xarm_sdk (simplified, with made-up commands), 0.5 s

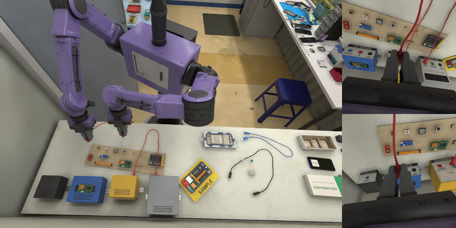R 511 -100 187, 26 15 -96, -49 87 0, 11. L 411 29 208, 25 15 -96, -50 87 1, 11. Base. Camera 595 364 931, -46 -23 -86, -52 86 4
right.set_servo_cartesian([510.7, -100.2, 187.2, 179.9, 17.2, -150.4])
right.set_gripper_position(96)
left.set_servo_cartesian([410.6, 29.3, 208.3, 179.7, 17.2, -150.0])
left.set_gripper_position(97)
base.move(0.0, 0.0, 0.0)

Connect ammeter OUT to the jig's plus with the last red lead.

right.set_servo_cartesian([568.7, -62.7, 120.4, 180.0, 17.7, -150.3])
right.set_gripper_position(0)
left.set_servo_cartesian([480.1, 64.7, 131.5, 179.9, 17.3, -150.1])
left.set_gripper_position(0)
base.move(0.1, 0.0, 0.0)
